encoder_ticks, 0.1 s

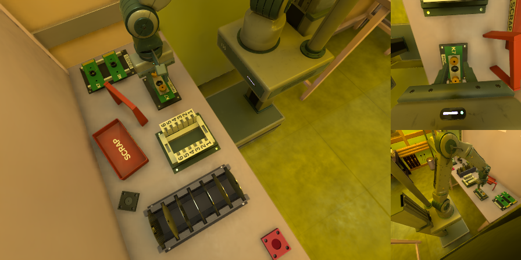R joints -28 21 -27 118 13 42 81, 490 37 947, 3 -1 -100, 100 4 3, 36. Torso joints 506. Base. Camera 546 428 1440, -15 -35 -93, -88 47 -4
1733,2286,1746,3394,2196,2524,2969,36,506,0,0,2048

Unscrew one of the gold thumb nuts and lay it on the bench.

1683,2303,1685,3390,2239,2541,3216,36,506,0,0,2048
